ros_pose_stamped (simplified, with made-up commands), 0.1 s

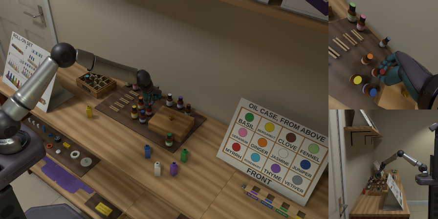R 667 -231 86, -13 -2 -99, 98 16 -14, 18, tips 15 29 125, 24 61 126, 6 63 126, -10 40 66, -22 40 59. Base. Camera -330 -1042 1207, 60 43 -67, 59 -80 2
pose: {position: {x: 0.6665, y: -0.2309, z: 0.0862}, orientation: {x: -0.647, y: -0.760, z: 0.052, w: 0.044}}
gripper: {position: 0.0176}
thumb: {thumb_x: 0.0146, thumb_y: 0.0293, thumb_z: 0.1246}
index: {index_x: 0.0241, index_y: 0.0611, index_z: 0.1257}
middle: {middle_x: 0.0063, middle_y: 0.0627, middle_z: 0.1258}
ring: {ring_x: -0.0097, ring_y: 0.0404, ring_z: 0.0662}
little: {little_x: -0.0217, little_y: 0.0395, little_z: 0.0590}
base: {forward: 0.0000, left: 0.0000, turn_left: 0.000}

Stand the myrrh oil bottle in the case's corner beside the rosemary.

pose: {position: {x: 0.6665, y: -0.2311, z: 0.0861}, orientation: {x: -0.647, y: -0.760, z: 0.052, w: 0.044}}
gripper: {position: 0.0004}
thumb: {thumb_x: 0.0156, thumb_y: 0.0399, thumb_z: 0.1216}
index: {index_x: 0.0231, index_y: 0.0576, index_z: 0.1236}
middle: {middle_x: 0.0063, middle_y: 0.0565, middle_z: 0.1233}
ring: {ring_x: -0.0097, ring_y: 0.0404, ring_z: 0.0637}
little: {little_x: -0.0207, little_y: 0.0395, little_z: 0.0570}
base: {forward: 0.0000, left: 0.0001, turn_left: 0.000}
